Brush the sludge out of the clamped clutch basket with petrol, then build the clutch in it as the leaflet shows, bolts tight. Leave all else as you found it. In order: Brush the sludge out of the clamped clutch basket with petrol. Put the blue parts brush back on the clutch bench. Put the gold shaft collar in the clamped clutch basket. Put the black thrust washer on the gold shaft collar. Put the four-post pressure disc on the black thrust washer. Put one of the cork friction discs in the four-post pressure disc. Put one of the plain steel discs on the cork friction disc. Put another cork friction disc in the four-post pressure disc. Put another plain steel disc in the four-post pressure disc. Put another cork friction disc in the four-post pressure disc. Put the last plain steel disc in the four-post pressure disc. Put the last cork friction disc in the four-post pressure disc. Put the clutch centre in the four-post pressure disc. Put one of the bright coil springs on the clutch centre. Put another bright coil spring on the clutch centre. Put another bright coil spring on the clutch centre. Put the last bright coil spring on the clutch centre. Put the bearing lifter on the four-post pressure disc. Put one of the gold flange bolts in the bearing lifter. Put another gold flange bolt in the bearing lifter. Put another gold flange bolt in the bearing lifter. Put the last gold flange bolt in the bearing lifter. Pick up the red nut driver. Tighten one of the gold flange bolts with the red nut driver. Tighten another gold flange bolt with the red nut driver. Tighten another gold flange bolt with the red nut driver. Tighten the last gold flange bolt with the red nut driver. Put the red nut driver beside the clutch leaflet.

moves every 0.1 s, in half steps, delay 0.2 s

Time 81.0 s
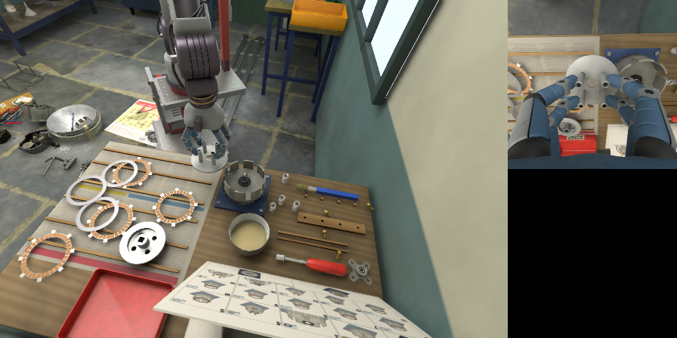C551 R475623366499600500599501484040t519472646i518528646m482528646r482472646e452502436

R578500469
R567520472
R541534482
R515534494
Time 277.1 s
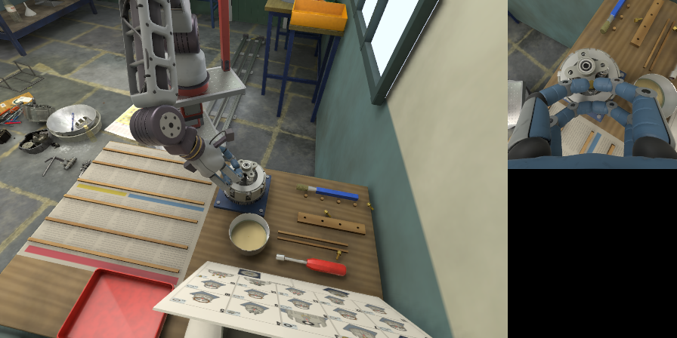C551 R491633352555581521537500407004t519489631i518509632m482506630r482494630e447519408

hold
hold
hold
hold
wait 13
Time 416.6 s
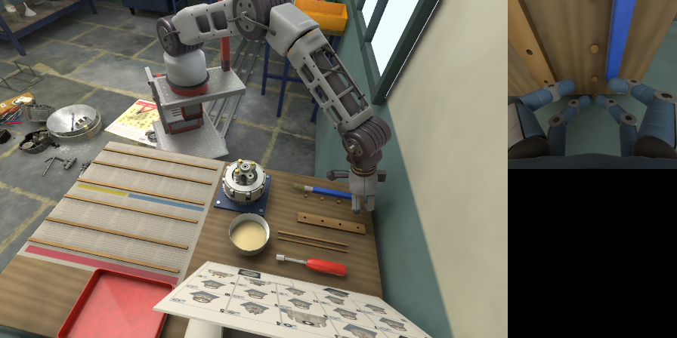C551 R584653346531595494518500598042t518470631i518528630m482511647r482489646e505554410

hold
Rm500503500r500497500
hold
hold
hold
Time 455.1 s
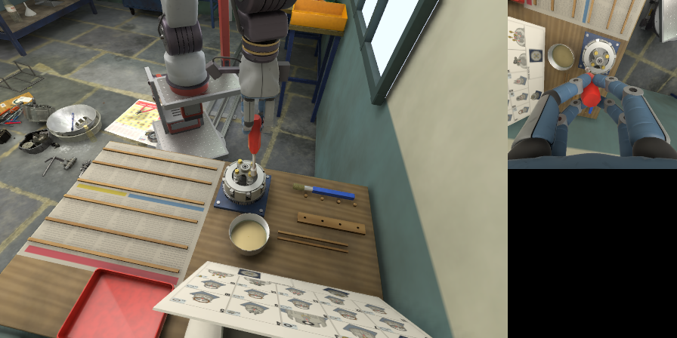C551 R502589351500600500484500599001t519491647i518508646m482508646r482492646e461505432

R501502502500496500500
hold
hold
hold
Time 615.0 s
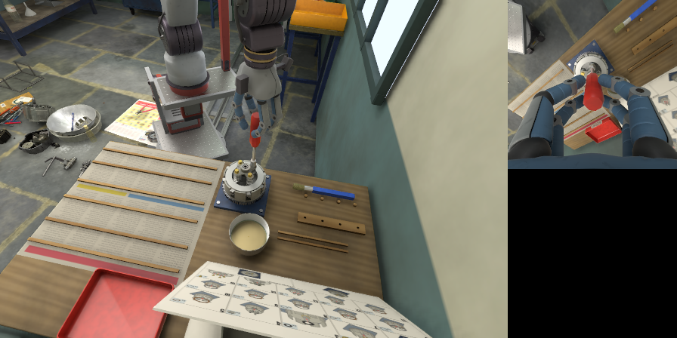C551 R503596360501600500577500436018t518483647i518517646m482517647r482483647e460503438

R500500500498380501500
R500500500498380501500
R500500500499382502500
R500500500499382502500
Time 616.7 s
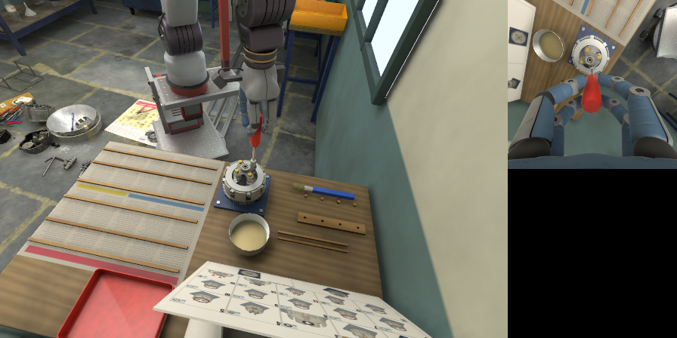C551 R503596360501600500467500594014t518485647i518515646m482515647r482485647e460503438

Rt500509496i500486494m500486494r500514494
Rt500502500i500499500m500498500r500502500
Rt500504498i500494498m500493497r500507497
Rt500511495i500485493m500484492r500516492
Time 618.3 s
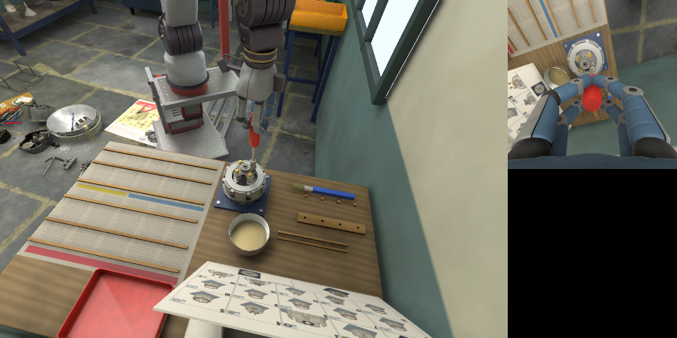C551 R503596360500600500552500585000t519493646i518507646m482507646r482493646e460503438

R500500500500618500500r500499500
R500500500500618500500
R500500500502616499500t499499500
R500500500502616499500
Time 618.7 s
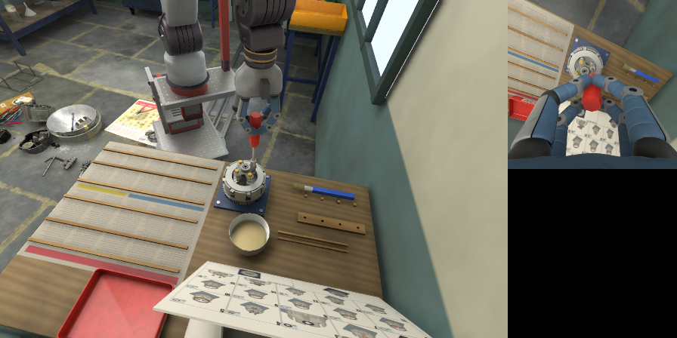C551 R503596360500600499599500514000t519492646i518507646m482508646r482492646e460503438

R500500500502618499500
R500500500500618500500
R500500500500616500500t500502500i500499500m500498500r500502500
R501500502502616499500t500503499i500497499m500496499r500504499
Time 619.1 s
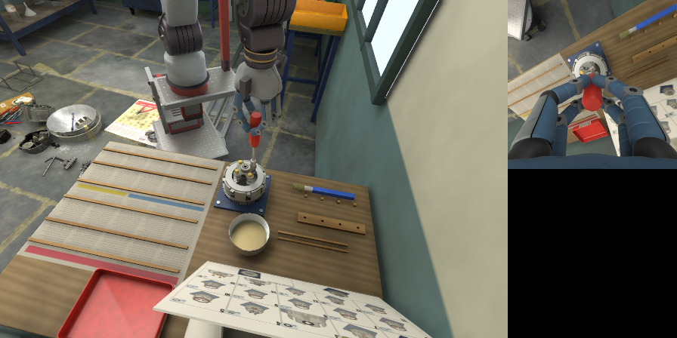C551 R503596360500600500581500442000t519491646i518507646m482508646r482492646e460503437

R500500500501618498500t500502499i500498499m500498499r500502499
R500502500500618500500i500499499r500501499
R500500500500616500500t499500500m500499500
R500500500500616500500i500500501m500499500r500499500
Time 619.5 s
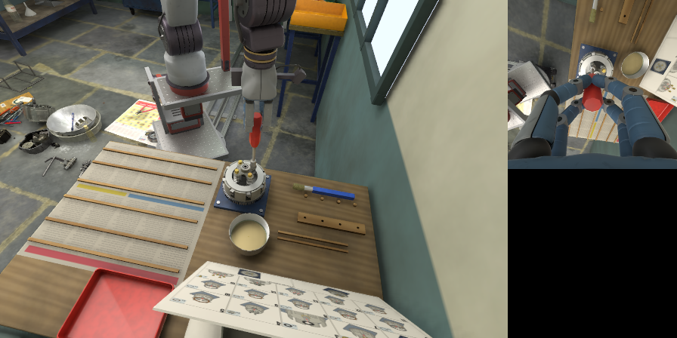C551 R503596360500600500497500400000t519492646i518507646m482508646r482493646e460503437

R500500500502616499500t500501500i500499500r500501500
R500500500502616499500t500501500
R500500500500618500500r500501500
R500500500500618500500i500501500m500500499
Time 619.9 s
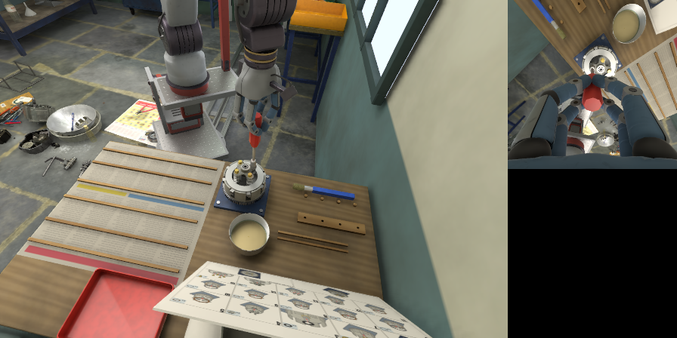C551 R503596360500600500422500438000t519492646i518507646m482508646r482492646e460503437

R500500500500616500500t499500500r500499500
R500500500500616500500m500501500
R500500500500618500500
R500500500502616499500t500501500m500499500r500501500
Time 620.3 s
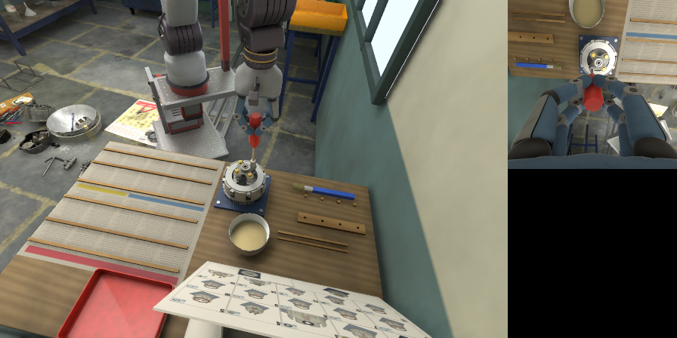C551 R503596360500600500402500520000t518492646i518508646m482508646r482493646e460503437

R500500500502582499500
R500500500500536500500
Rt500499500m500500501r500499500
hold
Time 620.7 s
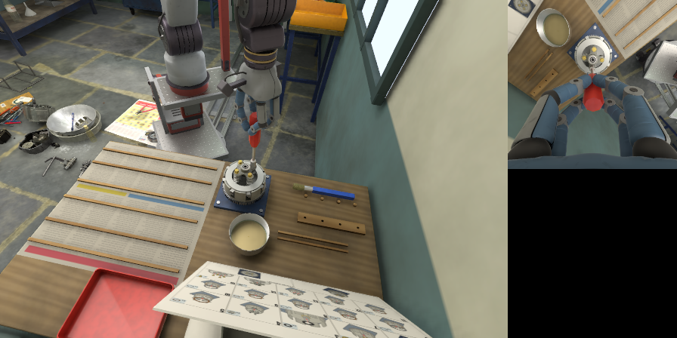C551 R503596360500600500437500578000t519492646i518508646m482508646r482493646e460503437

Rm500501500
Rt500499500i500501500r500498500
Rt500496500i500505501m500505500r500495501
Rt500493501i500507501m500507501r500493501
Ri500507501m500507501r500493501
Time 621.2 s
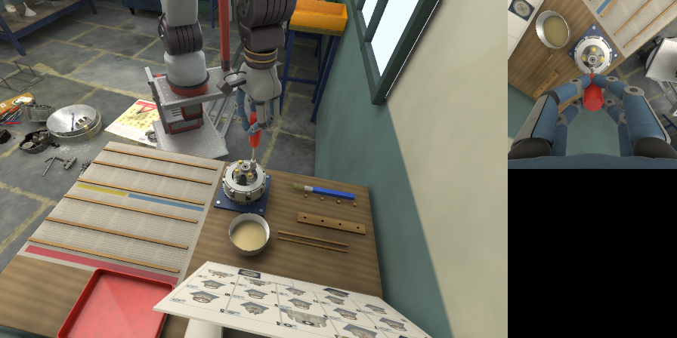C551 R503596360500600500438500579002t519491646i518508646m482508646r482492646e460503438

Rt500496500i500507500m500506500
Rm500505500
Ri500504500m500504500
Ri500503500
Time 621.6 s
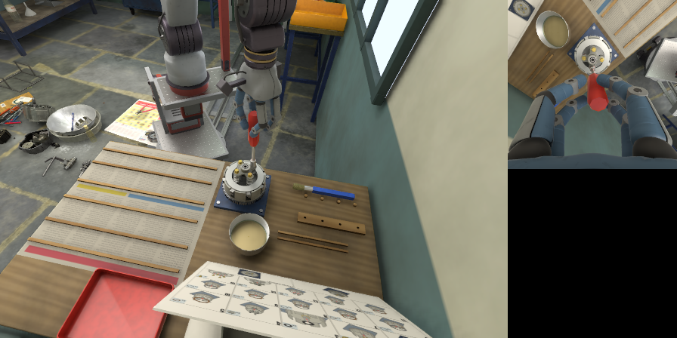C551 R503596360500600500438500579015t519484647i518515647m482515647r482484647e460503438

hold
Ri500500501m500499500
R500500500500486500500i500498500m500498500
R500500500500466500500
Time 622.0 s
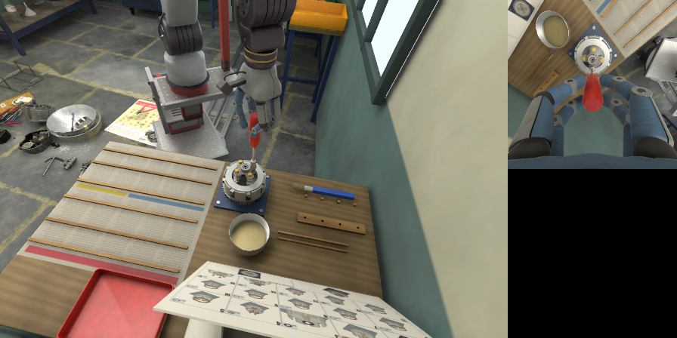C551 R503596360500600500438500578019t519484647i518519646m482519647r482484647e460503437

R500500500500434500500
R500500500498404501500m500499500
R500500500498386501500
R500500500500382500500
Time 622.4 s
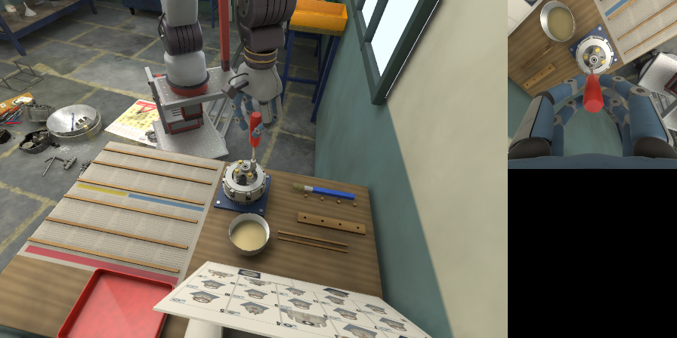C551 R503596360500600500425500566018t519483647i518517647m482517647r482483647e460503437

R500500500500382500500
R500500500498380501500
R500500500498380501500
R500500500500382500500
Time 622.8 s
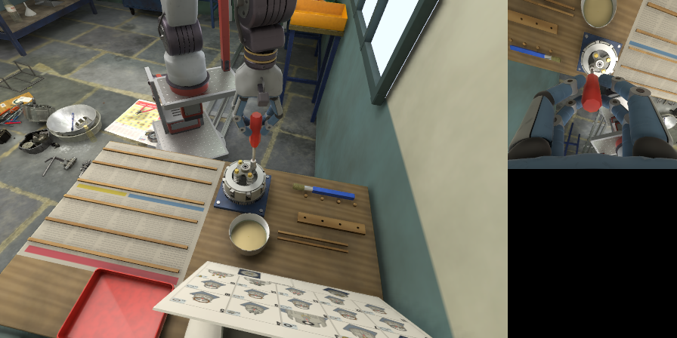C551 R503596360500600500403500478018t519483647i518517647m482517647r482483647e460503437

R500500500500382500500
R500500500498380501500
R500500500498380501500
R500500500500382500500
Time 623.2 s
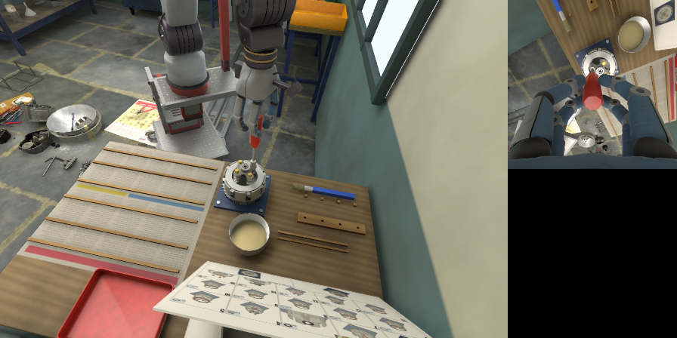C551 R503596360500600500456500410018t519483647i518517647m482517647r482483647e460503438

R500500500500382500500
R500500500498380501500
R500500500498380501500
R500500500499380502500
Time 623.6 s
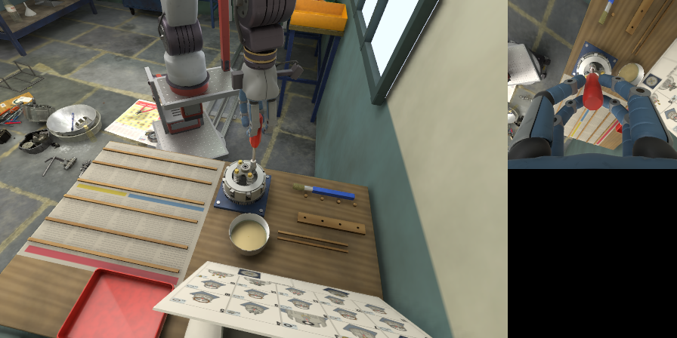C551 R503596360501600500542500409018t519483647i518517647m482517647r482483647e460503438

R500500500499382502500
R500500500500382500500
R500500500500380500500
R500500500500380500500
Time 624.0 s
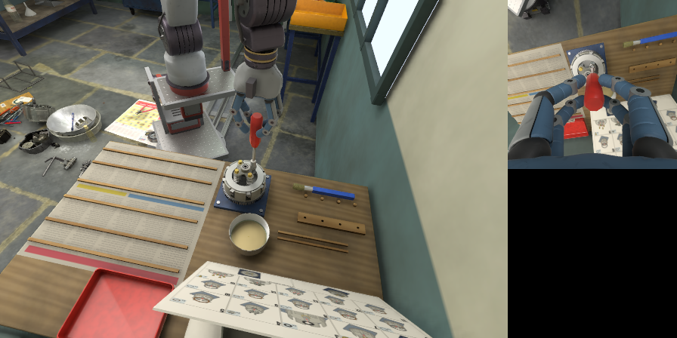C551 R503596360500600499597500476018t519483647i518517647m482517647r482483647e460503438

R500500500498382501500
R500502500498382501500
R500500500498380501500
R500500500498380501500
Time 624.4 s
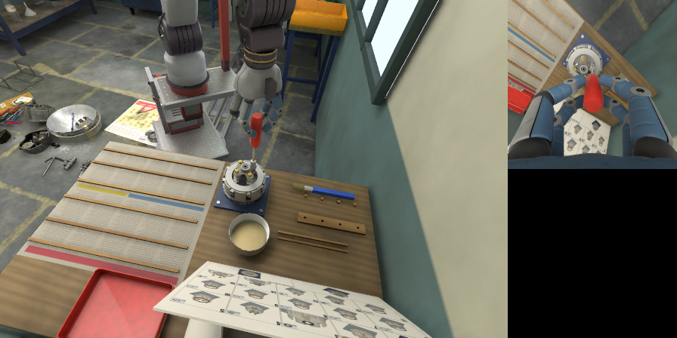C551 R503596360501600500580500560018t519483647i518517647m482517647r482483647e460503438

R500500500498382501500
R500500500499382502500
R500500500501416502500
R500500500500464500500
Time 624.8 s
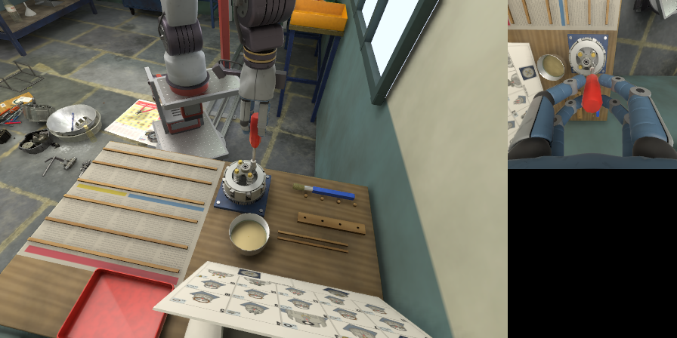C551 R503596360501600500503500600018t519483647i518517647m482517647r482483647e460503438

R500500500
hold
Rm500499500r500502500
Rt500504500i500496500m500496500r500505500
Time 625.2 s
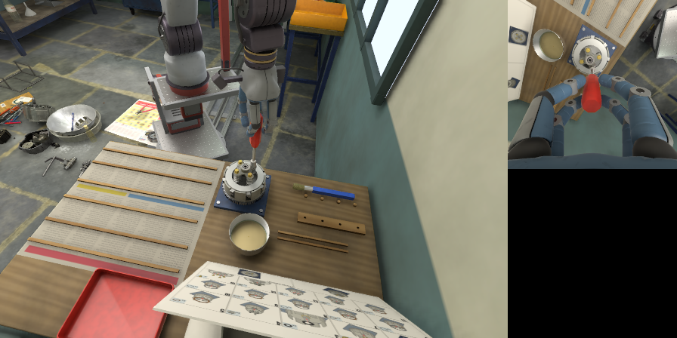C551 R503596360500600500466500594018t519483647i518517647m482517647r482483647e460503438

Rt500505500i500495500m500495500r500506500
Rt500505500i500495500m500495500
Rt500504500i500495500m500496500
Rt500505498i500493497m500492497r500509496
Rt500512495i500483492m500483492r500518491
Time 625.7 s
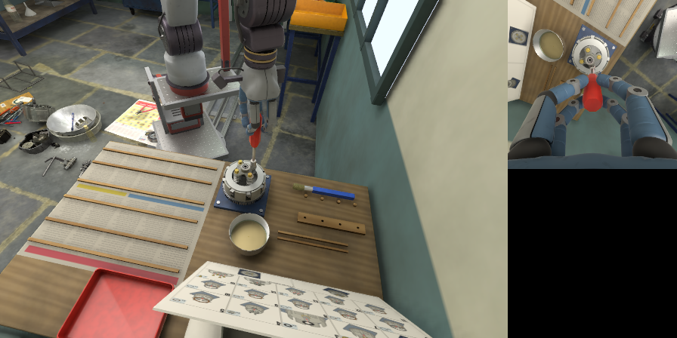C551 R503596360500600500466500594011t519487647i518514647m482513647r482488647e460503438

Rt500514493i500479489m500479489r500523488
Rt500511495i500484492m500483492r500517492
R500500500500506500500t499508496i500487494m500486493r500514493
R500498500500514500500t499506497i500490495m500489495r500511495
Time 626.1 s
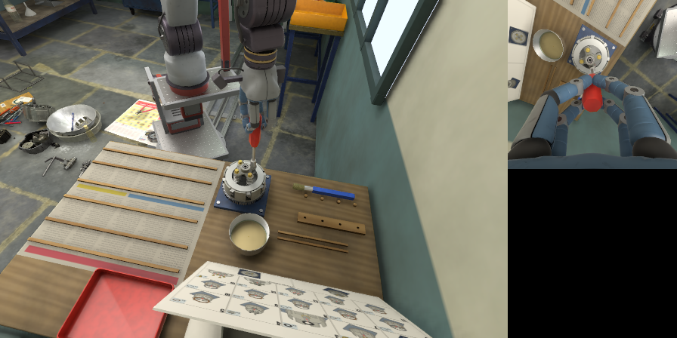C551 R503596360500600500466500594000t519494645i518507644m482506645r482494645e460503438

R500498500500528500500t499504498i500492497m500491496r500509496
R500498500500544500500t499504499i500493497m500492497r500508497
R500500500502570499500t499503499i500494498m500493497r500507497
R500500500502598499500m500494498
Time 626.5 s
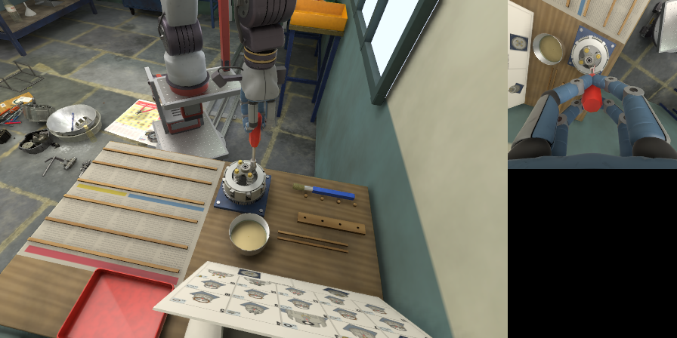C551 R503596360500600500477500597000t519494645i518507644m482506645r482494645e460503438

R500500500502614499500t499502499i500496499m500495498r500504498
R500500500500616500500t499501500i500498499m500497499r500502499
R500500500500616500500t499500500i500499500m500498500r500501500
R500500500502618499500t500499500i500501500m500499500r500501500
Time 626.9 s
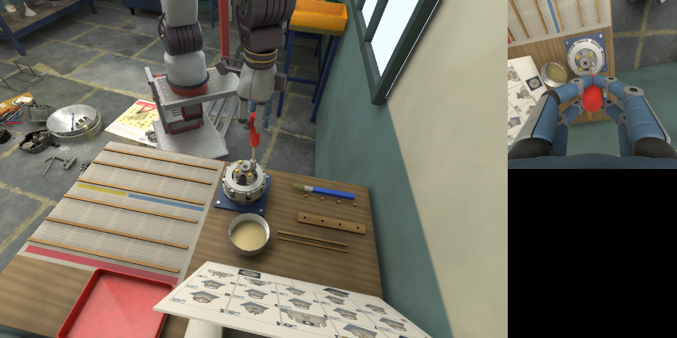C551 R503596360501600500542500591000t519493645i518507645m482507645r482494645e460503437

R500500500502618499500m500500501r500500501
R500502500502616499500t500499500
R500500500500616500500t499499501i500501501m500501500r500499500
R500500500500618500500i500501501
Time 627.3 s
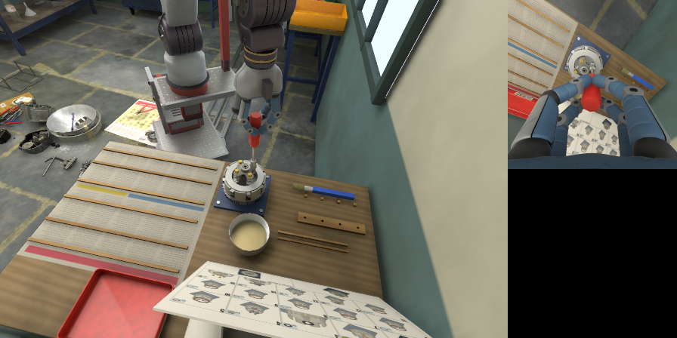C551 R503596360500600500593500536000t519493645i518507645m482507646r482493646e460503437

R500502500502618499500
R500502500501616498500r500502500
R500500500502616499500i500501500
R498500501502618499500r500501500
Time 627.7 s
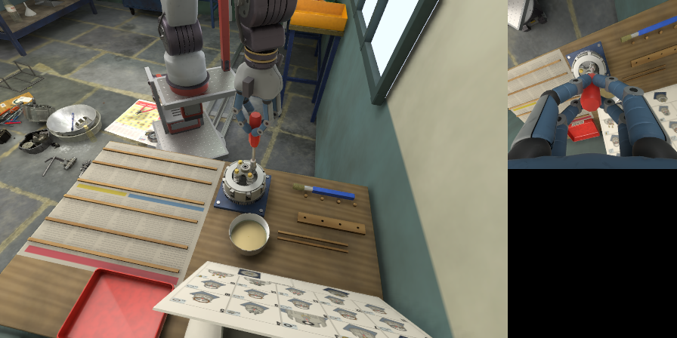C551 R503596360500600500588500452000t519492646i518508646m482508646r482492646e460503437

R500502500500618500500
R500500500500616500500
R500500500500616500500
R500500500502618499500
